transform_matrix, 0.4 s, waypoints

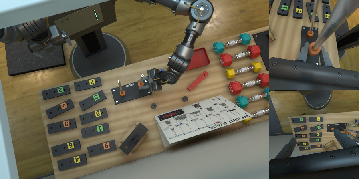R 287 -135 492, 0 0 -100, 0 100 0, 110. L 497 151 148, -23 -67 -71, -95 32 0, 31. Base. Camera 703 11 1311, -16 8 -98, 42 91 0
right matrix: -1.000 0.000 0.001 0.287 0.000 1.000 0.002 -0.135 -0.001 0.002 -1.000 0.492; gripper: 0.110
left matrix: -0.226 -0.946 -0.231 0.497 -0.668 0.323 -0.671 0.151 0.709 0.002 -0.705 0.148; gripper: 0.031
base: 0.000 0.000 0.000

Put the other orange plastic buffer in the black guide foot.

left matrix: -0.226 -0.947 -0.227 0.497 -0.670 0.320 -0.670 0.151 0.707 0.001 -0.707 0.060; gripper: 0.000
